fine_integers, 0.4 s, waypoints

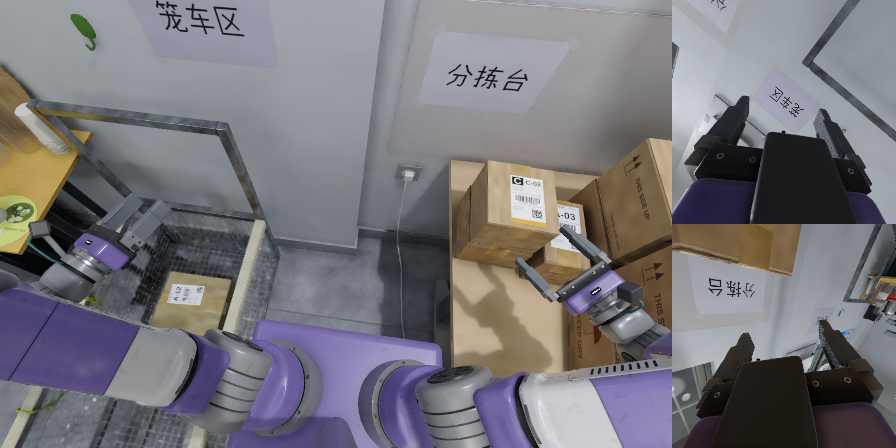R 340 -357 1005, 78 62 -10, -60 71 -37, 94. L 294 403 1065, 94 -34 -7, 28 86 -43, 94. Camera 32 9 1613, 45 6 -89, 14 -99 0
33963,-35702,100453,-8375,14494,2192,9400,29397,40313,106469,-867,16755,-6028,9400

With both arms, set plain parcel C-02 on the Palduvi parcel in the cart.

34892,-36213,101008,-10349,15258,1152,9400,32242,36519,108451,1750,16945,-7510,9400
